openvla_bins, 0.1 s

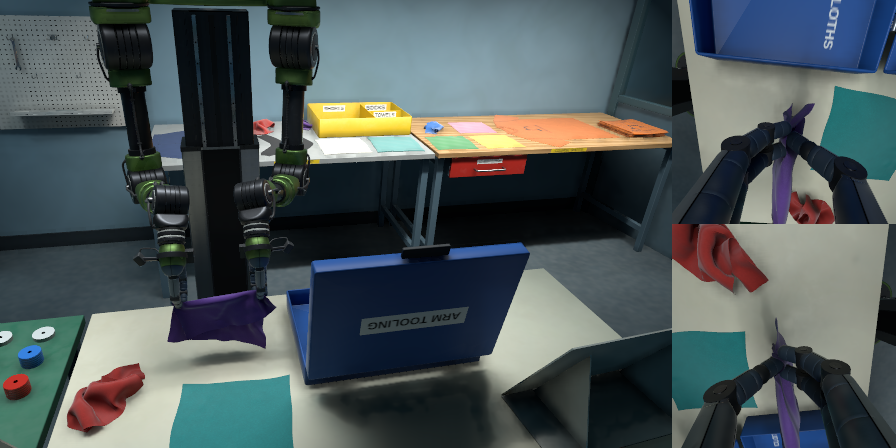R -370 179 1180, -3 90 44, -19 -44 88, 0, tips 0 -9 144, 12 2 146, -12 1 145. L -186 165 1221, -3 90 44, 22 44 -87, 0, tips 0 11 144, 12 -1 147, -12 0 145. Base. Camera 864, 3 -90 -44

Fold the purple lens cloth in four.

130 135 124 128 128 128 0 128 128 128 128 128 128 128 128 128 131 134 124 128 128 128 0 128 128 128 128 128 128 128 128 128 128 128 128
